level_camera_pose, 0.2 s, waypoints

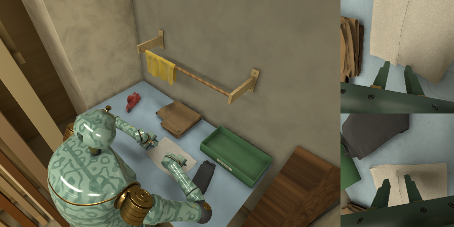R 50 1118 655, 36 87 34, -62 49 -61, 32. L -132 1118 839, 35 87 36, -62 50 -60, 32. Base. Camera 1158, -2 70 71, 100 2 0
R513779414536587534438549439032 L467779460535587536438550440032 B500500500

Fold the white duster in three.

R510778411531591529435542437035 L465778457530590531435543437035
